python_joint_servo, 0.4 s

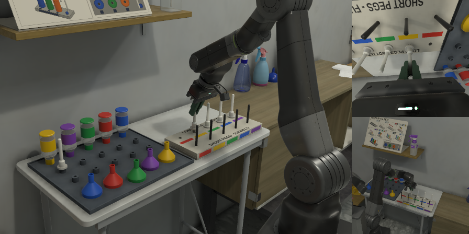R joints 19 29 91 6 36 -12, 557 -228 107, 41 -8 -91, 19 98 0, 9. Torso joints 309. Base. Camera -124 902 641, 51 -76 -39, -82 -57 2
arm.servo_j([0.333, 0.509, 1.581, 0.098, 0.622, -0.206])
arm.gripper.move(0.009)
torso.move(0.309)
base.move(0.000, 0.000, 0.000)

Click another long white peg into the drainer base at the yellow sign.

arm.servo_j([0.336, 0.532, 1.593, 0.109, 0.589, -0.218])
arm.gripper.move(0.000)
